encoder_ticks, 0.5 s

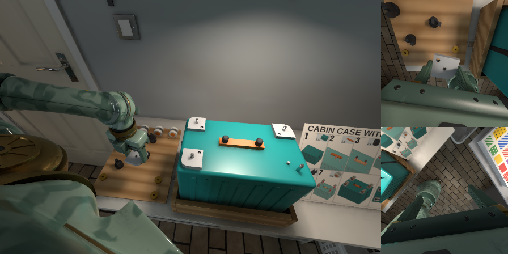R joints 117 -23 67 96 -2 159 28, 415 -390 501, 0 0 -100, 0 -100 0, 110. L joints 68 100 -82 143 101 -87 -92, 265 382 183, 0 0 -100, 31 -95 0, 55. Torso joints 306. Base. Head 38 45. Camera 143 50 624, 56 43 -71, 61 -79 0
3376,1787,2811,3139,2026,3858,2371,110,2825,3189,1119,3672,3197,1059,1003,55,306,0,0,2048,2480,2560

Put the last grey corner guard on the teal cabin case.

3376,1788,2811,3139,2025,3859,2371,110,2935,2996,1333,3635,3569,699,1324,45,306,0,0,2048,2479,2560
